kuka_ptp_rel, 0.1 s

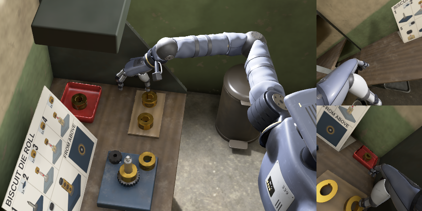R joints 119 108 -111 111 68 -66 27, 409 -565 94, 0 -1 -100, 94 -35 1, 79, tips 15 0 125, 23 94 126, 6 94 125, -10 40 66, -21 39 59. L joints 98 60 -63 118 78 -97 54, 488 250 272, 0 0 -100, -100 0 0, 96, tips 15 12 123, 21 -106 124, 4 -106 125, -13 -107 122, -28 -104 102. Torso joints 526. Base. Camera 654 611 1520, -17 -59 -79, -97 24 3

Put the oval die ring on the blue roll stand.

R: PTP_REL {A1 -0.49, A2 2.63, A3 1.35, A4 1.76, A5 0.75, A6 -0.25, A7 -1.51}
R: GRIP(79.3)
